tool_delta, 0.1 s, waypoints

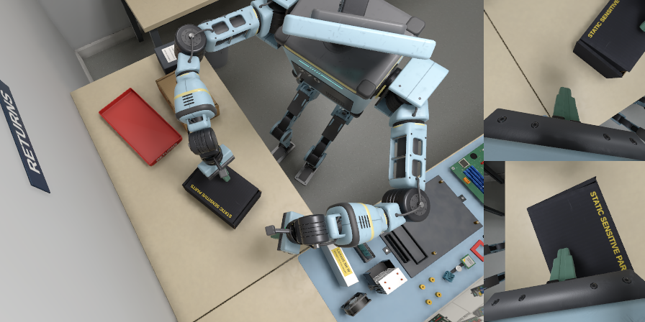R -55 1031 328, 28 93 -25, -73 4 -69, 0. L 105 992 124, -37 93 5, 22 4 98, 0. Base. Camera 1958, 0 94 35, 100 0 0

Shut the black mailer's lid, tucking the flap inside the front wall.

R492501518500500500500 L497484496496499493500 B500500500
